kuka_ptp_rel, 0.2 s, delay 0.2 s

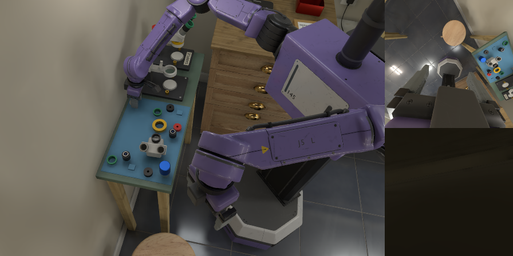R joints 107 70 38 86 -70 -60 73, 479 -505 17, 7 -7 -100, -68 -73 0, 36. L joints 144 -1 24 63 18 -101 53, 576 113 405, 0 0 -100, 0 -100 0, 94. Torso joints 788. Camera 749 259 1012, -34 -44 -83, -85 53 6

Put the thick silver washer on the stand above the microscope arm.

R: PTP_REL {A1 1.46, A2 0.96, A3 -1.16, A4 3.97, A5 -2.71, A6 -0.39, A7 4.46}
R: GRIP(33.7)
L: PTP_REL {A1 -0.04, A2 -0.03, A3 0.00, A4 -0.06, A5 0.01, A6 -0.03, A7 0.01}
